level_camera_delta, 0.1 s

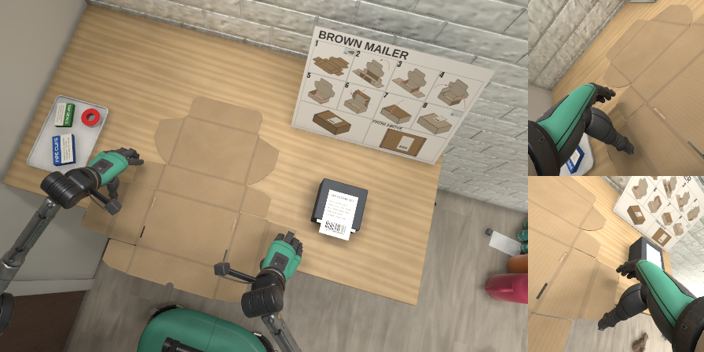R 24 953 39, -4 100 -5, 46 6 89, 96, tips 15 -12 123, 21 105 124, 4 107 125, -13 107 122, -28 104 102. L -359 953 242, -3 100 -6, -45 -7 -89, 96, tips 15 12 123, 21 -106 124, 4 -106 126, -13 -107 122, -28 -104 102. Base. Camera 1874, 0 97 25, 100 0 0

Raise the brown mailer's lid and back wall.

R502501500500500500500t500500500i500500500m500500500r500500500l500500500 L502500500500500500500t500500500i500500500m500500500 B499531455
